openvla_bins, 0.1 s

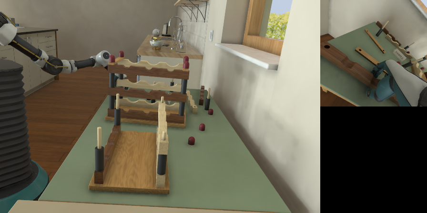R -255 -114 1647, -7 95 32, 100 6 3, 39, tips 15 20 124, 24 74 126, 6 74 125, -10 40 66, -21 39 59. Base. Camera 455, 7 -95 -32

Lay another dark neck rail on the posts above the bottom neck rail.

128 128 128 128 128 128 103 128 128 128 128 128 128 128 128 128 128 128 128 128 128 128 128 128 128
